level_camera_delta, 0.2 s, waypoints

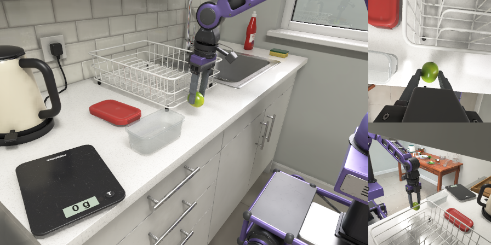R 56 333 744, -8 100 5, 59 0 81, 43. Camera 405, 2 50 87, 100 -5 0

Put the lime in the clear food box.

R475474464499501497494
